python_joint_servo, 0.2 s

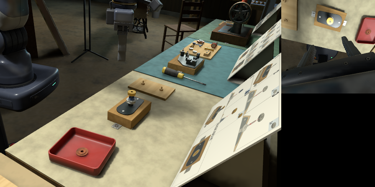R joints 11 27 69 0 83 152, 524 -92 202, 1 0 -100, 29 -96 1, 70. Torso joints 437. Camera 702 -700 424, -16 86 -49, 97 23 9
arm.servo_j([0.197, 0.473, 1.203, -0.002, 1.457, 2.651])
arm.gripper.move(0.070)
torso.move(0.437)

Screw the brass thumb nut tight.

finish()
